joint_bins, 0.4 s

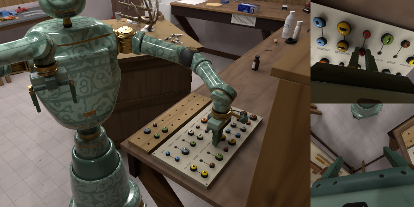R joints 115 38 -85 127 -105 116 -128, 324 -126 236, 0 0 -100, 0 100 0, 110. L joints 81 48 -81 63 -129 102 7, 561 406 26, 0 -1 -100, 40 -92 1, 17. Torso joints 380. Base. Camera 1139 -138 699, -76 36 -54, 45 89 -3

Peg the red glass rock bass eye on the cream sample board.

128 127 127 127 128 128 127 255 124 125 129 122 129 123 127 1 128 128 128 128
